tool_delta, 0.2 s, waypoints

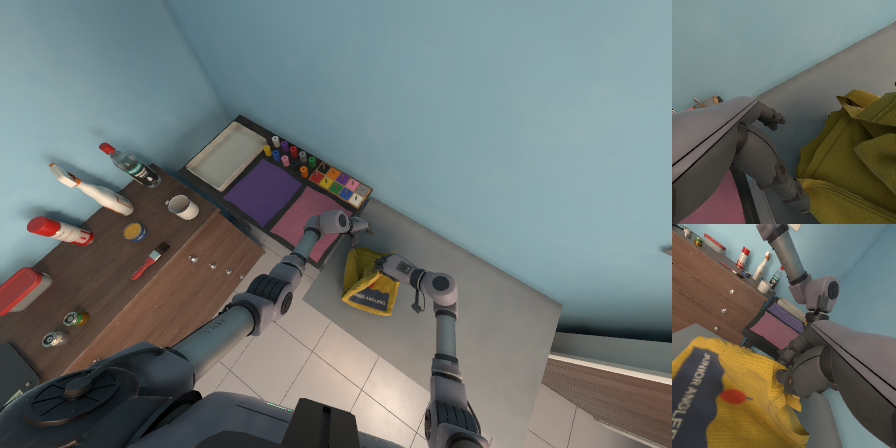R 163 816 135, -28 95 15, -76 -31 57, 0, tips 16 47 121, 22 61 126, 5 59 126, -11 53 122, -29 53 110. L 101 882 271, 13 93 -36, -69 -18 -70, 96, tips 13 13 122, 26 -106 124, 5 -106 126, -11 -40 66, -27 -38 59. Base. Camera 991, 0 93 36, 100 0 0

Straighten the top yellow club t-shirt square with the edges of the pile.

R500500500t504527484i498475489m500487494r500499500l500501500 L500500500500500501500t501495502i500502501m500502500r500500500l500500500 B500500500
